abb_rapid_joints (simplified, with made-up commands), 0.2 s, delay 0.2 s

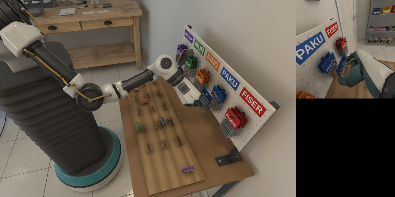R joints 21 30 79 -21 -74 122, 530 -581 234, 66 -24 -71, -34 -94 0, 38, tips 16 11 124, 16 84 125, 6 45 62, -10 43 56, -22 42 51. Torso joints 450. Base. Camera 89 -840 716, 38 59 -71, 84 -55 -1
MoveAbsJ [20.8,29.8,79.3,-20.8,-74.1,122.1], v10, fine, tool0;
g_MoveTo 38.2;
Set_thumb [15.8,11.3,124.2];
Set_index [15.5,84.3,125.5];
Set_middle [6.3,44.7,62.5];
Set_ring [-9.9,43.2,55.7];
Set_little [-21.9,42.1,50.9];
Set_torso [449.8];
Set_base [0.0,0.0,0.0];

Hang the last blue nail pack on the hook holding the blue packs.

MoveAbsJ [26.4,28.1,71.5,-22.7,-70.4,121.0], v200, fine, tool0;
g_MoveTo 23.3;
Set_thumb [17.0,34.0,121.0];
Set_index [17.2,61.6,122.5];
Set_middle [6.3,44.8,62.4];
Set_ring [-10.0,43.5,55.6];
Set_little [-21.5,42.1,50.8];
Set_base [-0.1,0.1,0.0];
